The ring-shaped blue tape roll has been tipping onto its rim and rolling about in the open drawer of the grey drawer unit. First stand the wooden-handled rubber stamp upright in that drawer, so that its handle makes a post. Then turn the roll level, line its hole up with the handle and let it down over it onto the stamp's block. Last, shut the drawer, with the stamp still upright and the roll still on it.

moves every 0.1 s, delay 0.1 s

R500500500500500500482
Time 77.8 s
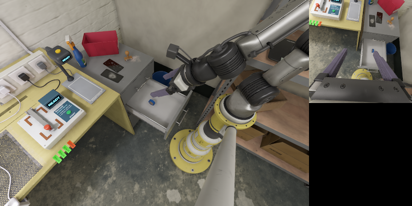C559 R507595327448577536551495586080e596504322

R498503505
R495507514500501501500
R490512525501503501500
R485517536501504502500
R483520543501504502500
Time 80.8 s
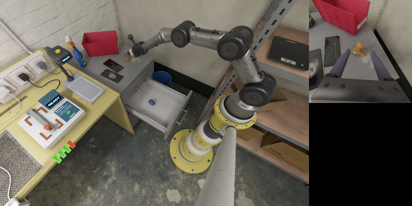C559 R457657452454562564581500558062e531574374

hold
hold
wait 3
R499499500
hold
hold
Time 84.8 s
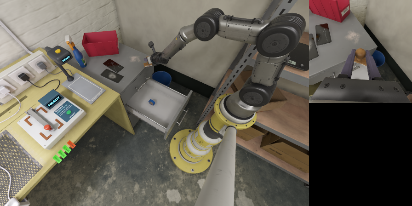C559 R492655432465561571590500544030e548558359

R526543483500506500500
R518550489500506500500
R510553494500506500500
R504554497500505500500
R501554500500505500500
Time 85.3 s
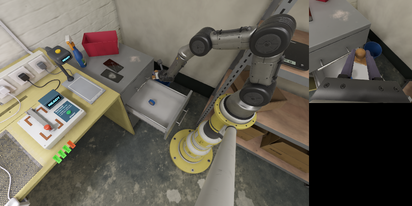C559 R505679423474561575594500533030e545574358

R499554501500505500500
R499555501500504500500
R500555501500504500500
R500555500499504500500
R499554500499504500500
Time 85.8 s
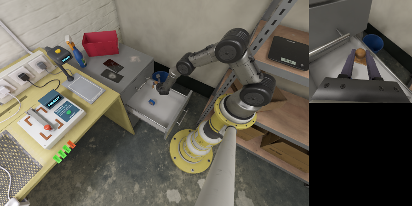C559 R505710424481561577597500525030e538603361

R499554500500503500500
R500554500500502500500
R500550500
R500538500
R500524499
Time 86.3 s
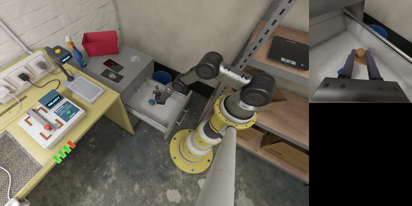C559 R505741424485561578598500519030e538637359

R500510500
R500502500
hold
hold
hold
hold
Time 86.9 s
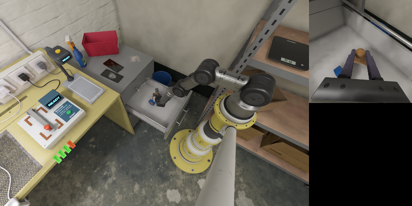C559 R505745424485561578598500519030e539640359

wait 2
R500504500
R500508500
R500508500
R500506500
hold
R501502500
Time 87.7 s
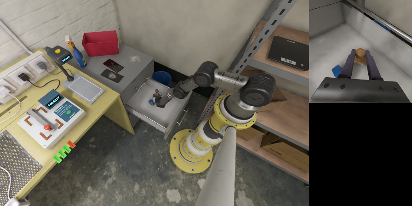C559 R505748424485561578598500519030e540643358

hold
hold
R500500500
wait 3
R500500500500500500519
hold
hold
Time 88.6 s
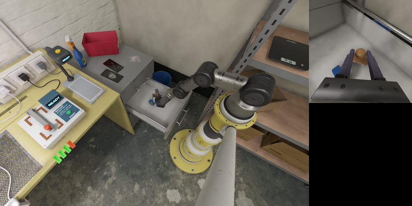C559 R505748424485561578598500519044e540643358

hold
R501497497500501501532
R502490491499504502500
R502485484499507504500
R500483479498511507500
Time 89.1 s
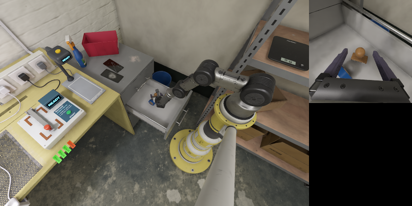C559 R506744421487561578599504514080e537638357

R497487476497515509500
R492495479497516510500
R491503481497516510500
R491505481497516510500
R489505481497516510500
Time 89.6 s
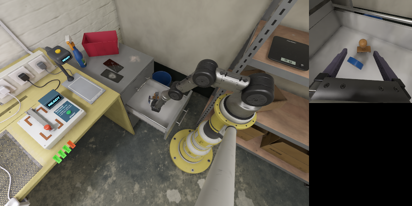C559 R503742410497564577597520487080e532634351

R489505482497516510500
R490505482497516510500
R490505482497516510500
R491504483497514509500
R492503487497510507500
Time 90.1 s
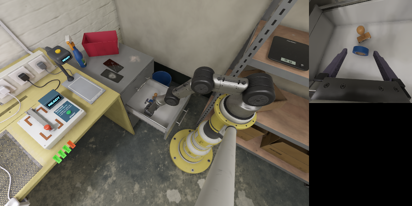C559 R497744400507568573583536458080e526637344

R496503492498507504500
R498501496
hold
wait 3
R500500501
hold
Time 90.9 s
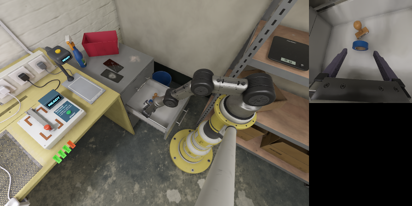C559 R496745397510570570578539450080e525638342

R500500501
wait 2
R501503504
R501507508
R502511511
R502513514
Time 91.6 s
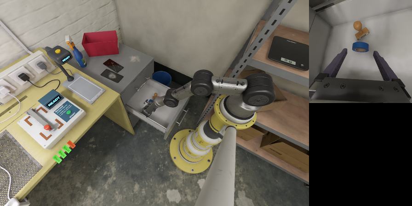C559 R496747399510570570578539450080e525640343

R503515515e505517509
R502514514
R502511511
R501507507
R500503504
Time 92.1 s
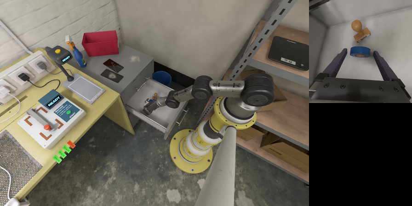C559 R497754406510570570578539450080e529649347

hold
hold
R500500500500500500460
R500500500500500500460
R500500500500500500460
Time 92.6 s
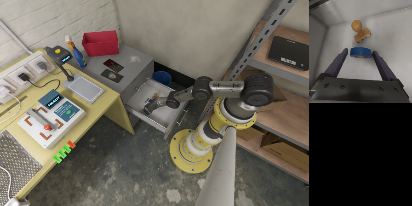C559 R497754407510570570578539450069e530650347

R500500500500500500460
R500500500500500500490
R500500500500500500490
R500500500500500500490
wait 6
R499501499
hold
hold
hold
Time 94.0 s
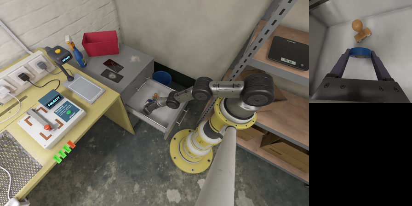C559 R497754407510570570577539450060e530651347

R500492500498502503500
R500482500496504506500
R499473502494506509500
R502471501492508511500e491448518
R503474503490510512500
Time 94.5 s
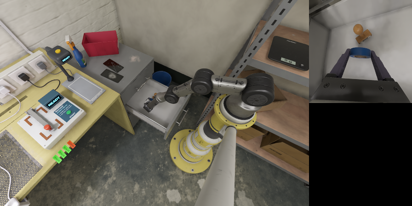C559 R497748407507575566571543444060e527638351

R503480504490510513500
R502486505491509513500
R503490506491509513500
R503492507490510514500
R503493506490510514500
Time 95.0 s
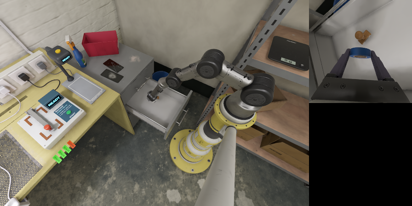C559 R498738409497586551549546426060e529619360

R503494506491509513500
R503495507492509513500
R503496507492509514500
R503496507492509514500
R503496507492509514500
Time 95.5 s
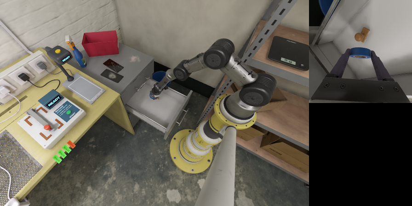C559 R500735413482591537522541411060e539614366

R503498507492510515500
R503499507493510515500
R504500507494510515500
R504501508494510515500
R504502508495510515500
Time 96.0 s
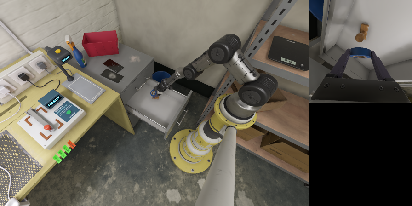C559 R502734417461587529492529405060e554619368

R503501508496510515500
R504502507496510515500
R503503508496511515500e509510507
R503505506496511515500e507512509
R502507505496510515500e506514508
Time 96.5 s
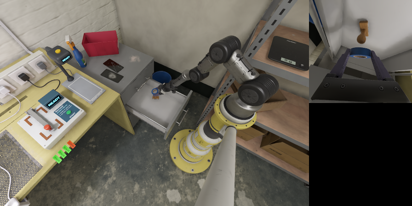C559 R504735421445577531469516406060e559624370

R502508504496510515500e505516507
R501507503497508512500e503514505
R501505502498506508500e502511503
R500503500499503504500
hold
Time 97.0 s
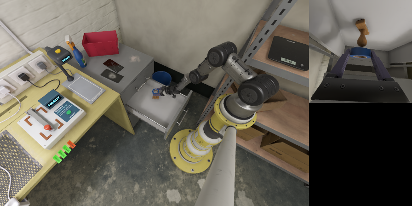C559 R504738423433565537452501412060e562631374

hold
R499505500
R499511499e498509502
R500514499e497511504
R500515499e497512505
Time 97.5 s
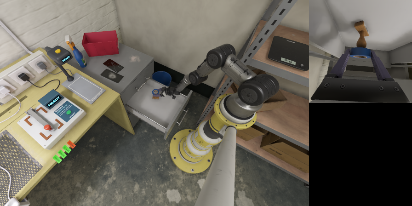C559 R504741423433564537452500413060e561634374

R500516500e497514505
R500518500e497516504
R501520500e499519502
R501521499e501521498
R501517499e501518497
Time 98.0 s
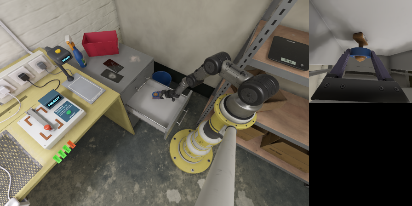C559 R504750423433564537452500412060e560642376

R500512500e500512498
R500506500
hold
hold
hold
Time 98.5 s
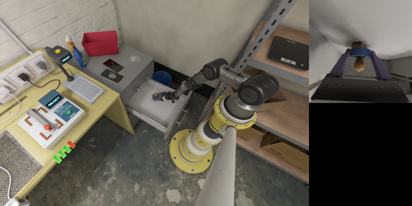C559 R504756422433564537451500413060e561648375

R500500500500500500520
hold
hold
hold
R502495499
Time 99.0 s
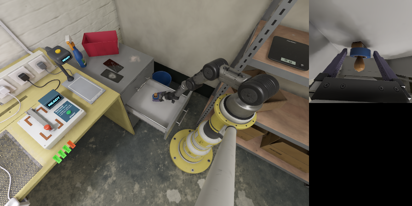C559 R504756422433564537452500413080e561648375

R507486497
R512475494499500499500e498466513
R517466491498500497500e495451521
R521460490497501495500e495442523
R524457489495501493500e498437520
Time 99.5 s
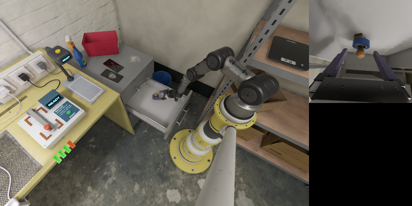C559 R511744419435567536451500413080e560634381

R526455488494500491500
R529455487493500489500
R533458485493501488460
R539464483492501487460
R544471481491501486460
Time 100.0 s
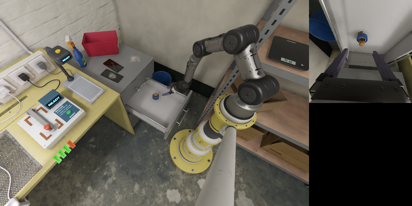C559 R527720412450582529449500414069e561599387

R549478479490501484460
R552485477490501484460
R554491475490501484467
R555496475490501484500
R555501476490501483500
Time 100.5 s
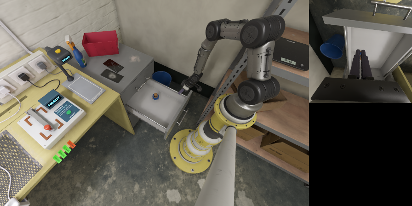C559 R554711400476596514448499415000e569578388

R550508478491502484500
R537521484493501488500
R524531489494501491500
R512531494496501494500
R504523498
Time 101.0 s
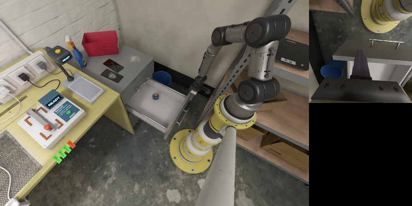C559 R575720391498600500446499416000e577583385

R501511500500500499500
hold
hold
hold
R495500503
R490500506
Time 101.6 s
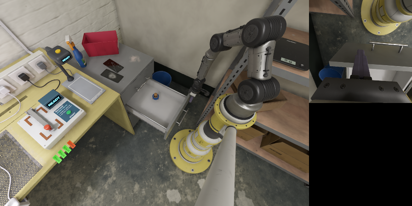C559 R575725391500600500445500416000e576589384

R487500509500500501500
R484501510501500502500
R477501515504500505500
R470501520506500508500
R464501524507500511500
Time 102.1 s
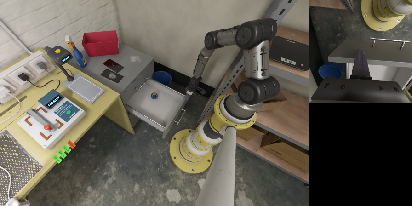C559 R567725396497600502445500416000e571589389

R459501528509499513500
R455500530510499514500
R454500531509500515500
R453499532509500515500
R453499531510500515500
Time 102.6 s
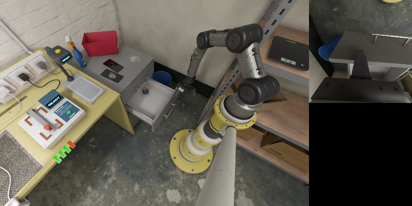C559 R545726410473595517446500416000e564593394

R452499531510500515500
R453498531510500515500
R453498531510500515500
R455498530509500514500
R457498529508500513500
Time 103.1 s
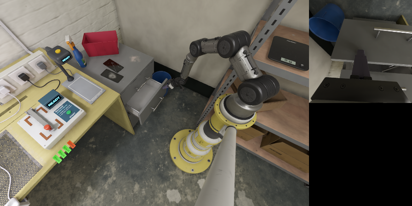C559 R519725427448578534446500416000e558605393

R461498526507500511500
R467499521504500507500
R474499517502500503500
R482500512
R487500509
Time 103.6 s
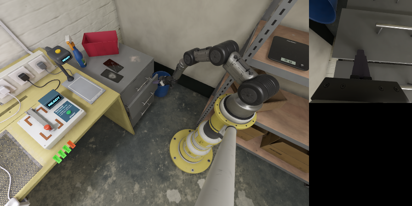C559 R499724440436564541446500416000e552616391

R491501506
R492501505
R493501504
R493501504
R493501504
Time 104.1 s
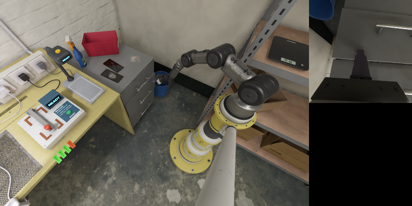C559 R493724444436564542446500416000e550619391

R494500504
R496499503
hold
R499500501
hold
R500500500
R506498496
R515496491500500500540
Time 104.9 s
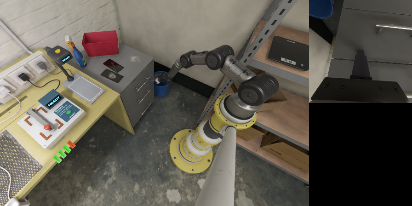C559 R491724445436564541446500416000e549619391

R525491485500500500540
R530487480500500500540
R525488483500500500540
R518492488500500500540
R509496494500500500531
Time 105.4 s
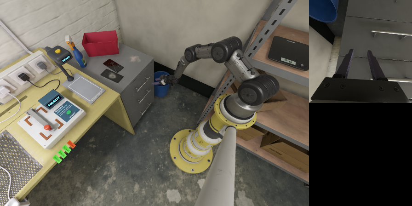C559 R503719437436564542446500416050e554609392

hold
hold
R500500500
hold
hold
